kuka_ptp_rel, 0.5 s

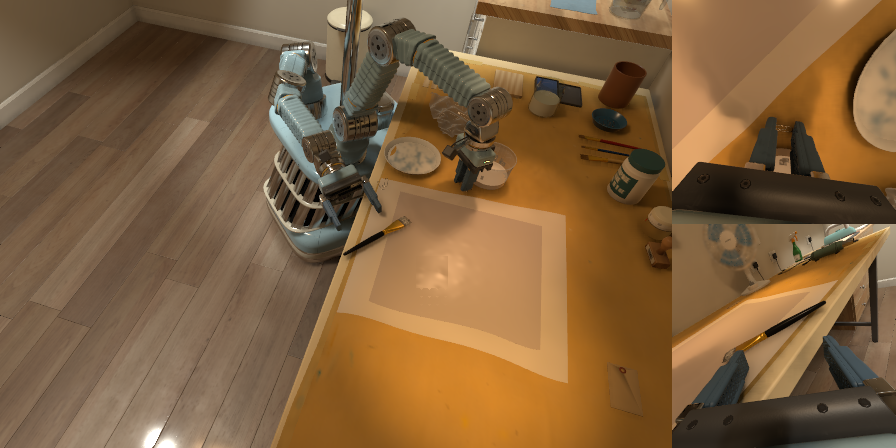R joints -54 90 63 36 113 -14 11, 297 615 757, 4 99 -16, 97 -8 -22, 94. L joints 84 -6 -14 83 1 83 75, 4 639 766, 0 0 -100, -11 -99 0, 21. Torso joints 229. Camera 734 1226 1580, -35 -56 -75, -88 47 5

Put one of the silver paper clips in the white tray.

L: PTP_REL {A1 6.66, A2 -0.54, A3 5.64, A4 0.12, A5 0.88, A6 0.43, A7 -0.47}
L: GRIP(42.7)
